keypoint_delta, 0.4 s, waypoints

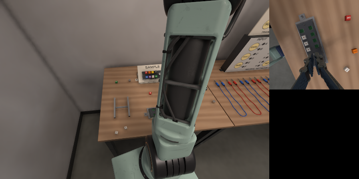R 213 587 366, -1 100 1, -5 -1 100, 7. Base. Camera 664, 0 76 64, 100 0 0

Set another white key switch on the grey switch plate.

R616496604486499472514499528 B500500500
